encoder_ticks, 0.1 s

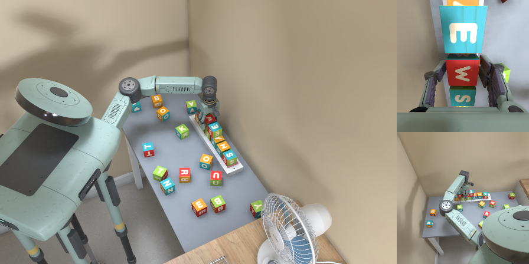R joints -9 102 91 79 78 91 60, 735 -307 106, 0 0 -100, -76 65 0, 68. Torso joints 607. Camera -559 -819 1620, 60 27 -75, 39 -92 -1
1947,3207,3086,2948,2939,3082,2736,68,607

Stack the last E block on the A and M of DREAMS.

1948,3208,3086,2948,2938,3083,2736,68,607
